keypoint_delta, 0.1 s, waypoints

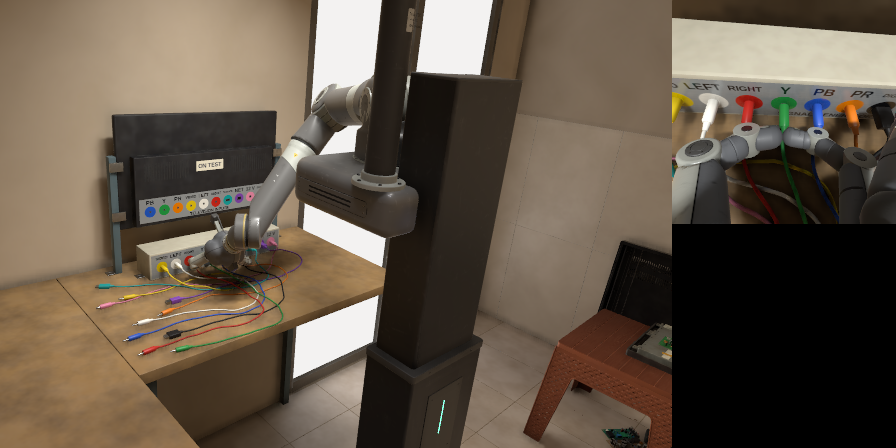R -324 641 1404, -50 62 60, 75 -3 66, 0, tips 0 -14 157, 30 123 159, 0 8 159, -30 122 159. Base. Camera 675, 3 33 94, 100 -8 0

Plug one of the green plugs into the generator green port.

R490501513500498502500498502t500504499i500499502m500495498r500500500 B500500500
